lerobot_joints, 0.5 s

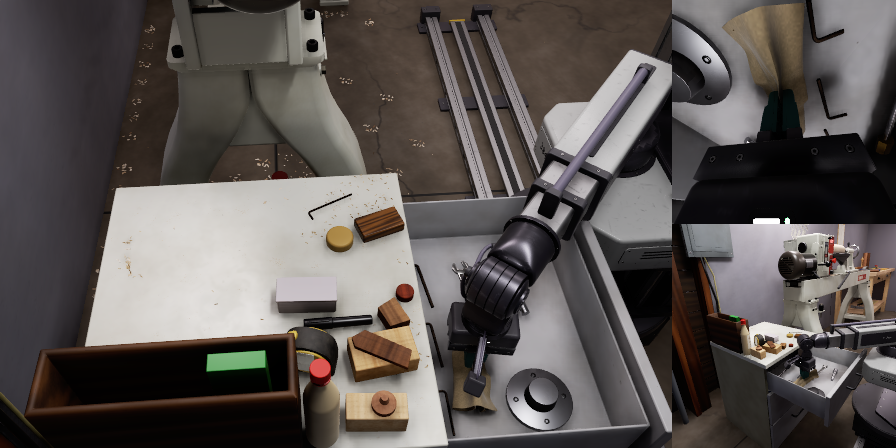R joints -48 43 43 0 -90 -32, 372 364 503, 0 0 -100, 99 -17 0, 3. Torso joints 216. Base. Camera 620 808 1383, -5 -63 -77, -100 7 0
{"j1.pos": -48.5, "j2.pos": 42.8, "j3.pos": 42.8, "j4.pos": 0.1, "j5.pos": -89.8, "j6.pos": -31.6, "grip.pos": 3, "t1.pos": 215.8, "forward.pos": 0.0, "left.pos": 0.0, "turn_left.pos": 0.0}

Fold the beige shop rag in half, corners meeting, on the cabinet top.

{"j1.pos": -48.5, "j2.pos": 42.8, "j3.pos": 42.8, "j4.pos": 0.1, "j5.pos": -89.8, "j6.pos": -31.6, "grip.pos": 0, "t1.pos": 248.4, "forward.pos": 0.0, "left.pos": 0.3, "turn_left.pos": 0.0}
